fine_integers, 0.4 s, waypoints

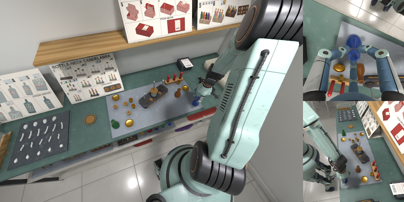R 333 -281 96, 0 0 -100, 15 99 0, 21, tips 0 -18 146, 16 10 146, -16 9 146. Base. Head -20 57. Camera 35 185 746, 51 -19 -84, -35 -94 0
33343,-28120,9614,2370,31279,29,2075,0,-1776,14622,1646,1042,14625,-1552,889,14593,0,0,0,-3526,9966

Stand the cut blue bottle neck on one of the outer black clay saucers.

38686,-23910,15634,2356,31289,29,431,0,-203,13836,-290,-359,13427,180,-95,13541,-4,5,0,-3531,9960
